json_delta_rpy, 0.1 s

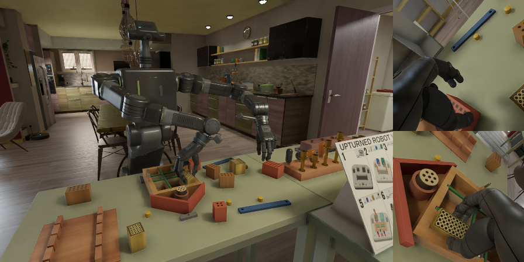R 444 13 66, -2 -2 -100, -11 -99 2, 29, tips 15 25 124, 24 69 125, 6 69 125, -10 42 56, -22 42 51. L 503 367 101, 0 0 -100, -92 40 0, 53, tips 15 -13 125, 24 -81 125, 6 -81 125, -10 -40 66, -22 -39 59. Base. Camera 1147 -336 462, -84 47 -26, 49 87 -1

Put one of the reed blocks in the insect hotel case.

{"right": {"position": {"x": -0.1, "y": 0.1, "z": -0.7}, "grip": 0.15, "thumb": {"thumb_x": -0.1, "thumb_y": -7.0, "thumb_z": 1.5}, "index": {"index_x": 0.5, "index_y": 3.4, "index_z": 0.9}, "middle": {"middle_x": 0.2, "middle_y": 3.4, "middle_z": 1.2}}}
